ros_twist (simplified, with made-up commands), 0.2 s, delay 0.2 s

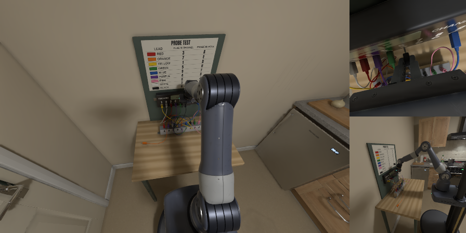R 665 -26 1067, 41 1 -91, 1 -100 -1, 12. Base. Head -8 45. Camera 14 142 1610, 70 -10 -70, -14 -99 0

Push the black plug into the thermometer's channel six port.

twist: {linear: {x: -0.030, y: 0.002, z: 0.003}, angular: {x: -0.01, y: 0.13, z: 0.04}}
gripper: {position: 0.000}
cmd_vel: {linear: {x: 0.002, y: 0.000}, angular: {z: 0.00}}
head: {pan: 0.00, tilt: 0.00}
